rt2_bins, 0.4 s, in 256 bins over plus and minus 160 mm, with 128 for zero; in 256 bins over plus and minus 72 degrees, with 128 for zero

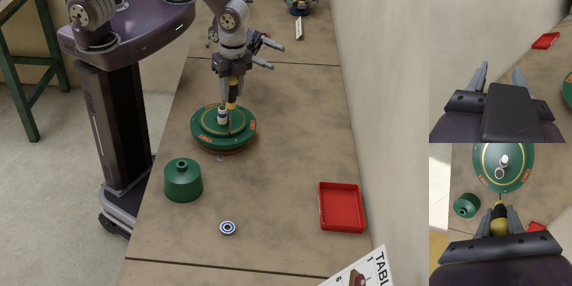R 479 -109 245, 0 0 -100, 45 89 0, 30. L 463 164 214, 100 -6 -7, -9 -76 -64, 56. Base. Camera 1015 -925 944, -44 60 -67, 81 58 -1

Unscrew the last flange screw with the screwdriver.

0 137 139 126 128 127 43 199 128 128 128 128 128 128 104 128 128 128
